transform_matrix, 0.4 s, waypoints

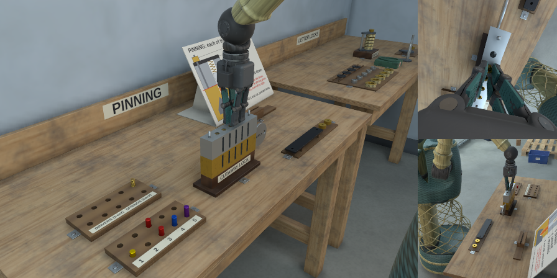R 552 -453 174, 0 -1 -100, -94 34 0, 11. Camera 303 390 564, 32 -83 -46, -94 -35 -1
matrix: -0.337 -0.941 -0.002 0.552 -0.941 0.337 -0.005 -0.453 0.006 0.000 -1.000 0.174; gripper: 0.011

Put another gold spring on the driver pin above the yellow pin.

matrix: -0.337 -0.941 -0.002 0.552 -0.941 0.337 -0.005 -0.453 0.006 0.000 -1.000 0.171; gripper: 0.008
